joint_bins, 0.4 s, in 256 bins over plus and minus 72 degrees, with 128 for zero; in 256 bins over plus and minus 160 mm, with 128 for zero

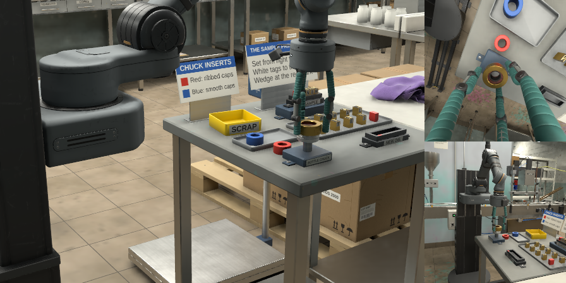R joints -6 6 43 93 -13 52 4, 625 14 85, 0 1 -100, 32 95 0, 66. Torso joints 821. Base. Camera -375 -1072 537, 53 79 -32, 83 -56 0

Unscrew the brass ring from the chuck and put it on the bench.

116 144 129 127 127 128 214 132 128 128 128 128
